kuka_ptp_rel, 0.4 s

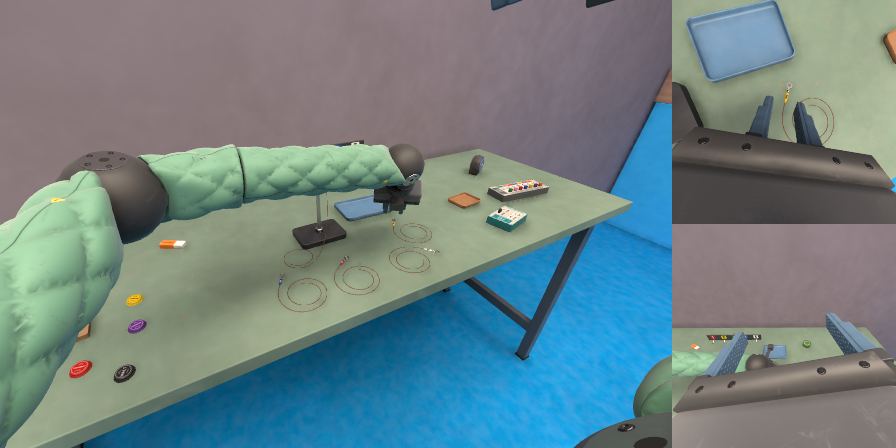R joints 31 77 34 133 -109 88 20, 496 -541 1376, 98 -6 -21, 0 -97 26, 110. L joints 97 -17 -97 73 -112 65 64, 725 -523 917, 48 -32 -82, -56 -83 0, 30. Torso joints 538. Camera 140 -51 1320, 76 -39 -52, -46 -89 0

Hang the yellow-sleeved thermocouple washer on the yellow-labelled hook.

L: PTP_REL {A1 -0.78, A2 -0.48, A3 -0.35, A4 -0.82, A5 -0.89, A6 -1.96, A7 -1.44}
